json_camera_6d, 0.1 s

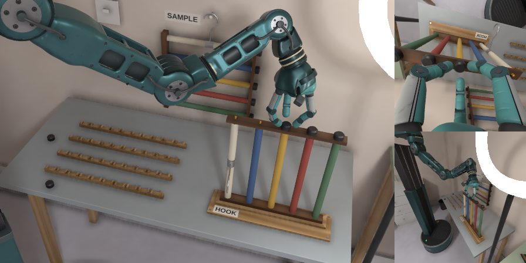R 224 -33 1103, -3 76 64, -83 -38 41, 32, tips 0 -24 153, 21 12 152, -21 12 152. Base. Camera 1759, 2 -76 -64
{"arm": {"position": [0.224, -0.033, 1.103], "rotation": [-0.563, 0.520, -0.642, -0.826, -0.382, 0.415], "gripper": 0.032, "thumb": [0.000, -0.024, 0.153], "index": [0.021, 0.012, 0.152], "middle": [-0.021, 0.012, 0.152]}, "base": [0.000, 0.000, 0.000]}

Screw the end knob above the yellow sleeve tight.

{"arm": {"position": [0.224, -0.028, 1.105], "rotation": [-0.118, 0.642, -0.758, -0.993, -0.097, 0.073], "gripper": 0.035, "thumb": [0.000, -0.025, 0.153], "index": [0.022, 0.013, 0.153], "middle": [-0.023, 0.013, 0.152]}, "base": [0.000, 0.000, 0.000]}
